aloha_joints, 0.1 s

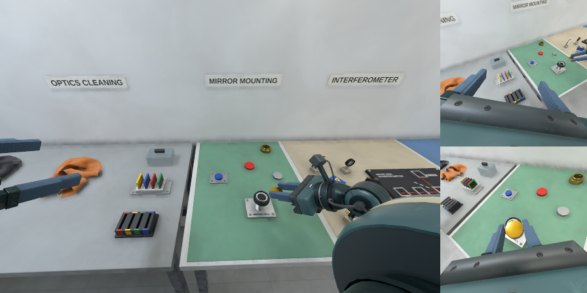R joints -38 29 38 142 -118 60 -16, 343 -337 125, 77 26 -58, 31 -95 -1, 37. L joints 42 38 -9 134 -109 86 -5, 435 135 336, 59 -65 -48, -80 -55 -24, 110. Torso joints 435. Base. Camera 109 -37 528, 74 -34 -58, -42 -91 0
[0.724, 0.668, -0.158, 2.335, -1.904, 1.500, -0.087, 1.00, -0.659, 0.513, 0.666, 2.476, -2.056, 1.048, -0.275, 0.34, 0.435, 0.000, 0.000, 0.000]

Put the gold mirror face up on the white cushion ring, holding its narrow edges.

[0.724, 0.668, -0.158, 2.335, -1.904, 1.499, -0.087, 1.00, -0.617, 0.521, 0.602, 2.459, -2.112, 1.043, -0.249, 0.28, 0.435, 0.000, 0.000, 0.000]
